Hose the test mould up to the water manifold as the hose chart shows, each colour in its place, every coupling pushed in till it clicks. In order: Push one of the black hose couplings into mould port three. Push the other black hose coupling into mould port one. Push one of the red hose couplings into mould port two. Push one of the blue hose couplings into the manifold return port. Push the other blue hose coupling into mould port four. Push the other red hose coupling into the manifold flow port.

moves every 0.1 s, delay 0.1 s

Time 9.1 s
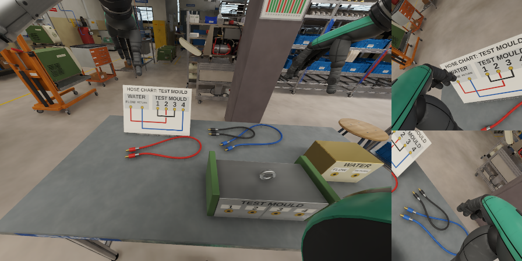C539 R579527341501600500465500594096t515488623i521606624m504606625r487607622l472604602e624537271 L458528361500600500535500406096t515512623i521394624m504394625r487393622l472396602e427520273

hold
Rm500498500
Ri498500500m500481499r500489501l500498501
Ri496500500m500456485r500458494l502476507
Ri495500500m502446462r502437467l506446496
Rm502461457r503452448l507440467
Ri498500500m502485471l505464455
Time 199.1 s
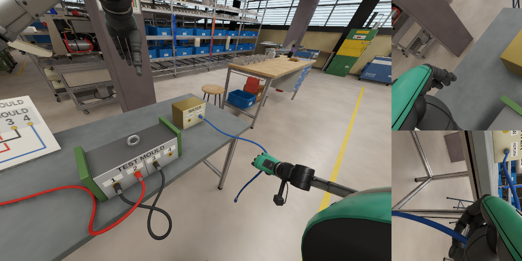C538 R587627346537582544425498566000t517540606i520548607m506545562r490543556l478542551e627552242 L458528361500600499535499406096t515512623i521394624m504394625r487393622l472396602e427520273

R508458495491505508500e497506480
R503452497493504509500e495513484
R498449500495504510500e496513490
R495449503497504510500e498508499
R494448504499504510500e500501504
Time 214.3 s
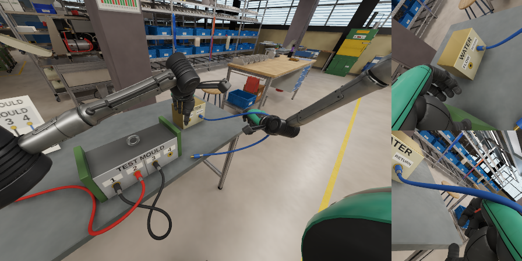C539 R564590376502588548482453587018t517524606i517570608m506543575r490540566l478539559e586489290 L498571353493599508500508400044t515482624i521425625m504422625r488422622l473419609e432544277

L515542496500502500500t500502500i500498500
L510543497m500499500
L509542497e503510499
L509540497e504504500
L506531497
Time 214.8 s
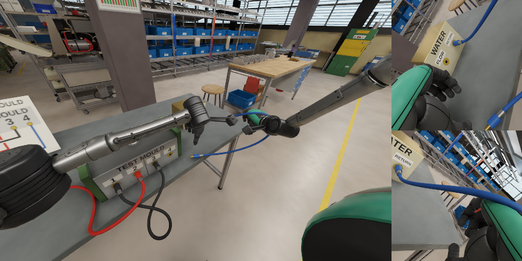C539 R564590376502588548482453587018t517524606i517570608m506543575r490540566l478539559e586489290 L507595351493599509496508400047t515484624i521423625m504422625r488422622l473420609e436552277

L504521498
L502510499
L501503499
hold
hold
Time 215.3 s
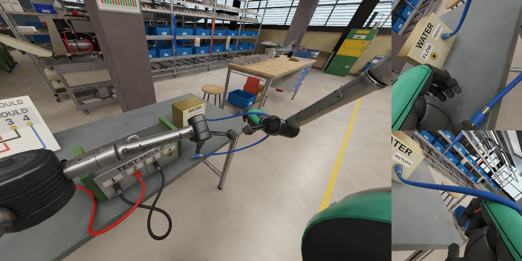C539 R564590377502588548482453587018t517524606i517570608m506543575r490540566l478539559e586489290 L508603351493599509497508400047t515484624i521423625m504422625r488422622l473420609e437555277

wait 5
L500505499499500500500t500497500i500501500m500501500r500501500l500501500
L500511498497500500500t500492499i500504499m500502499
L501518496495500500500t500497500i500502500m500501500r500501500
L502521496494500500500t500502500i500500501m500501500
L501521497495500500500i500499500
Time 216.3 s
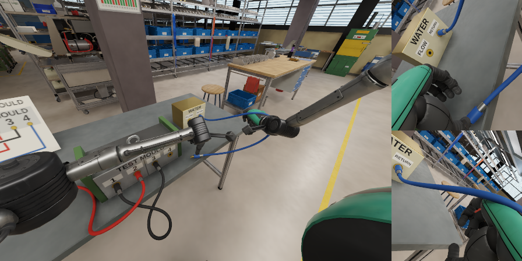C539 R564590377502588548482453587018t517524606i517570608m506543575r490540566l478539559e586489290 L508607350493600505496505400040t515479624i521425625m504423625r488423622l473421609e438556276

L500517498
L500512499
L500508500
L500505499
hold
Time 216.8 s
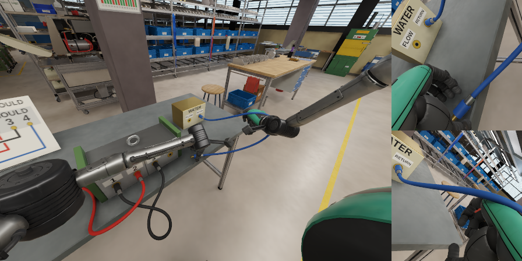C539 R564590377502588548482453587018t517524606i517570608m506543575r490540566l478539559e586489290 L509615349493600500496500400044t515482624i521424625m504424625r488423622l473421609e440560276

hold
Lt500498500i500502500m500502500r500503500l500502500
Lt500495500i500504500m500505500r500505500l500504500
Lr500505500l500504500
Lt500496500i500504500m500505500r500505500l500504500
Lt500497500i500504500m500505500r500505500l500505500
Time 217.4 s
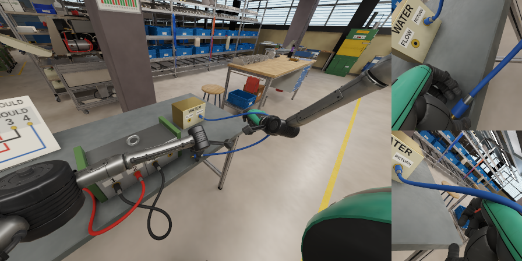C539 R564590377502588548482453587018t517524606i517570608m506543575r490540566l478539559e586489290 L509616349493600500496500400036t515479624i521428625m504428625r488427622l472425609e440560275

Lt500497500m500505500r500505500l500505500
Lt500497500i500504500m500505500r500505500l500505500
Lt500496500m500505500r500505500l500505500
Lt500496500i500503500m500505500r500505500l500505500
Lt500496500i500503500m500505500r500505500l500505500
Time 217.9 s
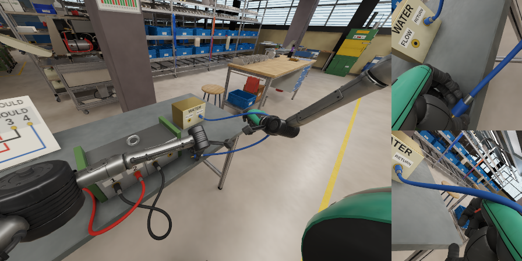C539 R564590377502588548482453587018t517524606i517570608m506543575r490540566l478539559e586489290 L509616349493600500497500400023t515473624i521434625m504437625r488436622l472433609e440560275

Lt500496500i500504500m500505500r500505500l500506500
Lt500496500m500505500r500505500l500506500
Lt499500500i500504500m500502500r500505500l500506500
Lt500495499i500501500m500501499r500502500l500502500
Lt501487496i500504498m500503498
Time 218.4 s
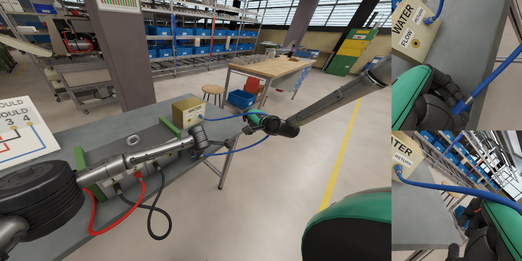C539 R564590377502588548482453587018t517524606i517570608m506543575r490540566l478539559e586489290 L509616349493600501497500400017t515471625i521438625m504442626r488444622l472442609e440560276

Lt502479493i500508497m500505498
Lt502480493i500510497m500506498
Li499511497m500507497r500501500l500501500
Lm500508497
Li499512496m501509496
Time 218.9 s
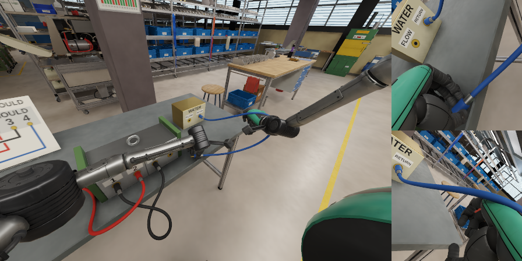C539 R564590377502588548482453587018t517524606i517570608m506543575r490540566l478539559e586489290 L509616349493600500497500400013t516467624i521437625m504441626r488444622l472442609e440560276

Lt501481494
L500499500
L500498503
L499496507
L498494513500502500500e504493503
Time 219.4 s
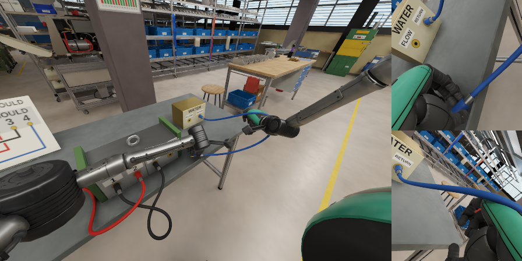C539 R564590377502588548482453587018t517524606i517570608m506543575r490540566l478539559e586489290 L508615350493600500497500400013t516467624i521438625m504441626r488445622l472443609e440560276

L496494519500503500500e506492503
L495496524500504500500
L494497526500505500500
L495499527501506500500
L494499528501506500500
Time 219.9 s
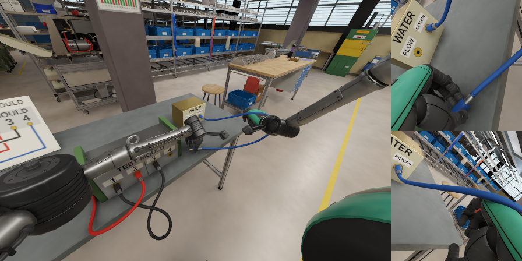C539 R564590377502588548482453587018t517524606i517570608m506543575r490540566l478539559e586489290 L506614361493600500490499401013t516467624i521438625m504441626r488445622l472443609e446557277

L495499528501506500500
L495499527500506500500
L496500524500505500500
L497502519501504500500
L498504511
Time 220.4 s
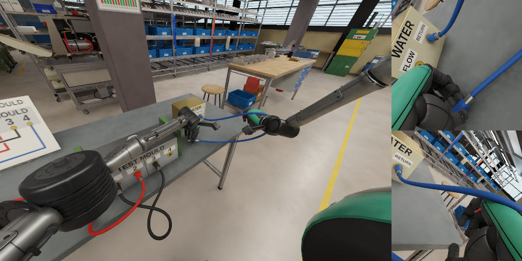C539 R564590376502588548482453587018t517524606i517570608m506543575r490540566l478539559e586489290 L504614374493600500481499402013t516467624i521438625m504441626r488445622l472443609e457555278

L499505503e508495500
Le501495501
L499500500
hold
hold
